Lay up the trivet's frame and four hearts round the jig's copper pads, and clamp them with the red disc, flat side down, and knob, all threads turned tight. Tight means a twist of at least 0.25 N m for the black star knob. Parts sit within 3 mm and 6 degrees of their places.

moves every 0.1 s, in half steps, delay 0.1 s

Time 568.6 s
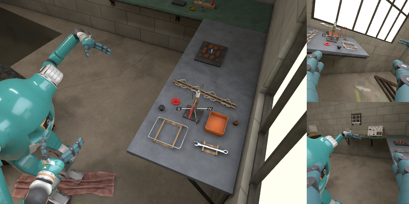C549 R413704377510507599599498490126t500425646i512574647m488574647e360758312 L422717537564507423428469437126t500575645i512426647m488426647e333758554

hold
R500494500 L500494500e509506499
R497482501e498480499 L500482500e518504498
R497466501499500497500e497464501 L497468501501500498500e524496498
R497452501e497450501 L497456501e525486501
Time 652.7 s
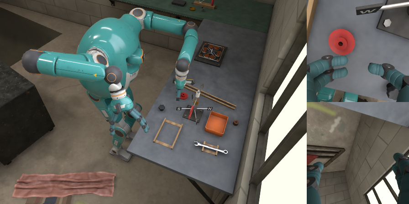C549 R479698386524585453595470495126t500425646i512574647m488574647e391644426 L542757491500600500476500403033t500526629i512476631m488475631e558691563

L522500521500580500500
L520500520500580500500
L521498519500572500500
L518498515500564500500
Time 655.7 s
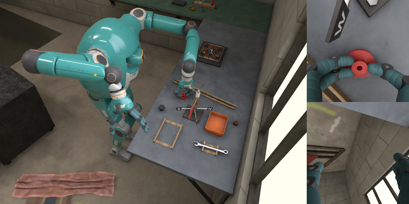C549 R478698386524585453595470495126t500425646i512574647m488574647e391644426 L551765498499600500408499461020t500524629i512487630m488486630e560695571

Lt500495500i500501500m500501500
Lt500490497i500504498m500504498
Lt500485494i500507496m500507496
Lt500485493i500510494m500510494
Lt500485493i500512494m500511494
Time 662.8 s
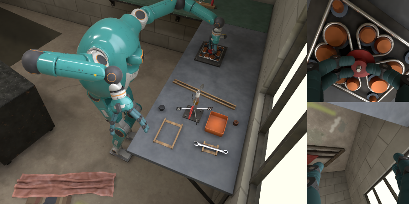C549 R478698386524585453595470495126t500425646i512574647m488574647e391644426 L612759605502600505509505401017t500521630i512487631m488487631e546684634

Lt500497499i500504498m500504498
Lt500501500i500499500m500499500
Lt500502500i500498500m500498500
Lt500504500i500496500m500496500
Lt500505500i500495499m500496499
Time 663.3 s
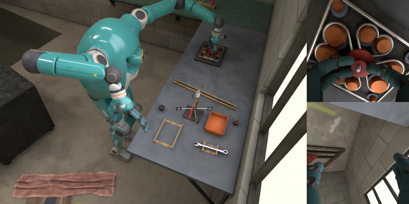C549 R479698386524585453595470495126t500425646i512574647m488574647e391644426 L612759605502600505509505401020t500523630i512485632m488485632e546684634

Lt500506500i500491499m500492499
Li500493499
Li500496500m500496500
Li500499500
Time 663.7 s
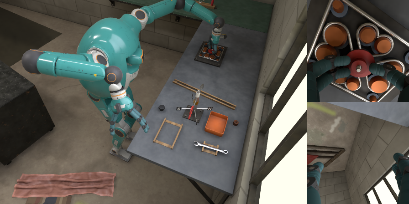C549 R479698386524585453595470495126t500425646i512574647m488574647e391644426 L612759605502600505509505401033t500528629i512478631m488478631e546684634

Lt500500501
hold
Lt500499501
Lt500499500
Lt500498500
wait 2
L500480500t500499500
L500456500
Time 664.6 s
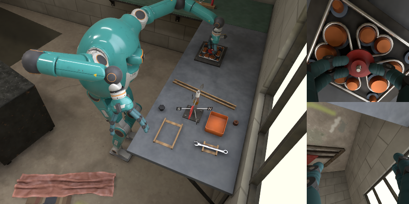C549 R479698386524585453595470495126t500425646i512574647m488574647e391644426 L612758605502600506509505401032t500526630i512477631m488478631e546683635

L500440500t500498500
L498444499t500497500
L500464500
hold
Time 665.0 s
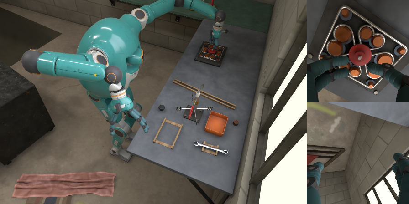C549 R478697386524585452595470495126t500425646i512574647m488574647e391644426 L612747605502600506509505401030t500524630i512477631m488478631e544679635

hold
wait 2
Lt500506506i500494506m500494506
L500500500t500519514i500478515m500478515
Lt500537516i500461516m500460516
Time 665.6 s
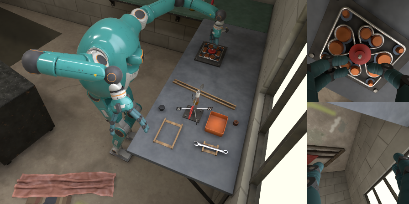C549 R479698386524585453595470495126t500425646i512574647m488574647e391644426 L612747605502600506509505401042t500530636i512470638m488470638e545680635

Lt500543510i500457509m500457509
Lt500533503i500470502
Lt500518498m500485498
Li500495499
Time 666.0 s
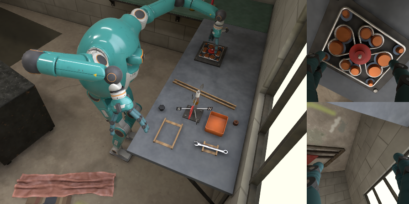C549 R479698386524585453595470495126t500425646i512574647m488574647e391644426 L612747605502600506509505401126t500573646i512428647m488428647e545680635

Lt500502499
L497500497t500496500i500504500m500504500
L487498482t500487500i500512500m500512500
L473494464499500497500m500512500e493484506
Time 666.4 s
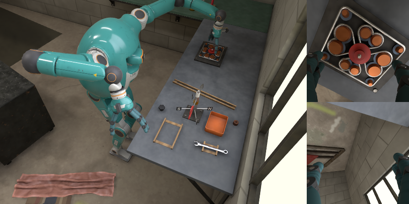C549 R479698386524585452595470495126t500425646i512574647m488574647e391644426 L611747603502600506509505401121t500570646i512432647m488432647e544679635

L457492445498498489500t500490500i500510500m500511500
L443492429497498480500t500493500i500510500m500511500
L434490415495500468500t500495500i500511500m500512500
L427490406491502460500t500495500i500511500m500511500
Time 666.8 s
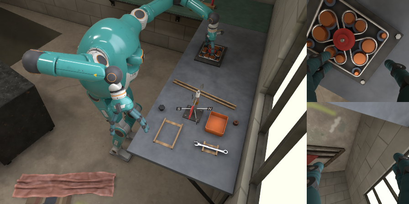C549 R478697386524585452595470494126t500425646i512574647m488574647e391644427 L600745589517598504510502401095t500558646i512445647m488447647e539675640

L421488404488502459500t500494500i500510500m500511500
L421490404485502466500t500493500i500511500m500512500
L423490403482502480500t500492500i500511500m500512500
L426492401482502496500t500491500i500511500m500511500e530506466
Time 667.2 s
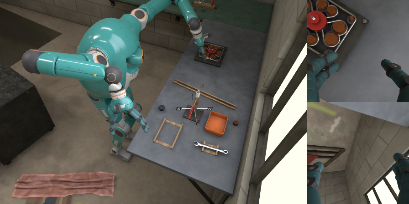C549 R478697386524585452595470495126t500425646i512574647m488574647e391644427 L586743571540592495508491401078t500552646i512456647m488458647e537674643

L428494402488500508500t500491500i500510500m500505500
L428496402491500518500t500491500i500505500m500505500
L428498402492502521500t500491500i500504500
L428500402493502519500t500500499i500502499m500501499e551516421
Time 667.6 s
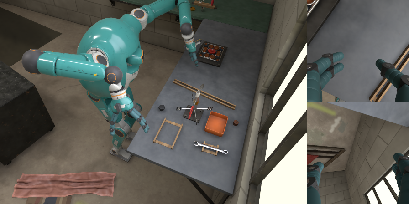C549 R479698386524585452595470494126t500425646i512574647m488574647e391644427 L570741549533593487509483402058t500541646i512466647m488466647e546676633

L428504402492502514500t500495499i500506499m500506499e548514413
L428504402491502512500i500501500m500501500e542518407
L427508404490500509500t500495500e536522405
L427510404491500507500i500499500m500500501e530524398
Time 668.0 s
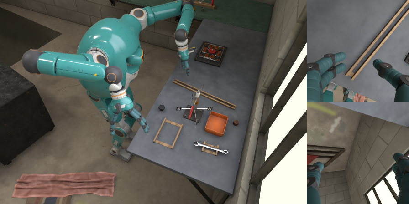C549 R479697386524585452595470494126t500425646i512574647m488574647e391644427 L552742526523595481510478403050t500536645i512469647m488469646e558681609

L427514404496502511500t500498500i500499500m500498500e523524387
L430514403501502515500i500499500m500499500e514520377
L429516400508500518500
L429514400516498519500
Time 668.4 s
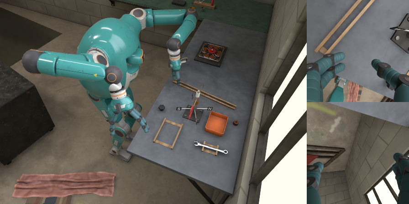C549 R479698386524585452595470494126t500425646i512574647m488574647e391644427 L538745507515597480511479403049t500534645i512468647m488468647e561685590

L431516401521498517500
L430518403522500515500
L434516413517500511500
L445512426510500508500
